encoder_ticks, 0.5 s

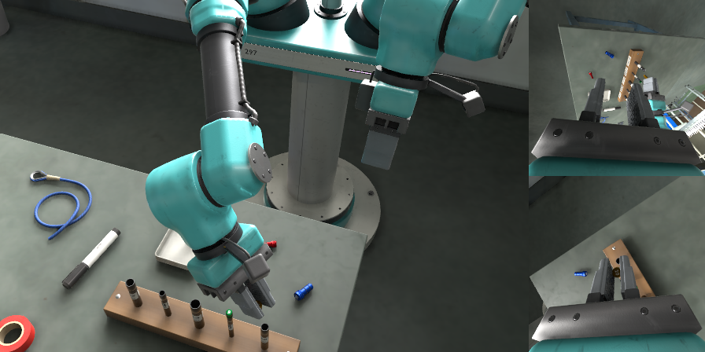R joints -18 74 38 13 49 123, 865 75 150, 26 56 -79, 91 -42 0, 13. L joints -1 29 98 149 -33 106, 656 193 276, 41 -4 -91, 91 -6 41, 34. Camera 1173 179 788, -63 -19 -75, -29 96 0
1846,2887,2485,2191,2606,3450,13,2033,2374,3161,3741,1675,3257,34

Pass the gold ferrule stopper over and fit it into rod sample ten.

1842,2924,2432,2187,2621,3460,0,2034,2374,3161,3742,1675,3256,34
